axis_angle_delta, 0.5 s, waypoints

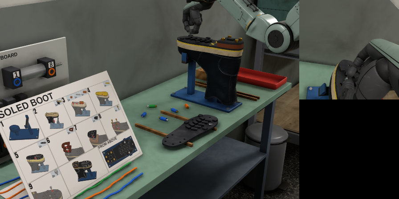R 784 23 1080, 10 -2 -99, 96 -25 10, 1, tips 22 41 129, 24 68 131, 8 54 75, -14 52 66. Base. Camera -459 1106 1453, 76 -53 -38, -58 -82 0

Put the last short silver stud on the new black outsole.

position: -6.8 4.9 -3.8; rotation: 0.04 0.04 1.00 8.3; gripper: 0.0; thumb: 0.2 1.4 -0.7; index: 0.3 -1.3 -0.9; middle: 0.0 0.0 0.1; ring: 0.0 0.0 0.1
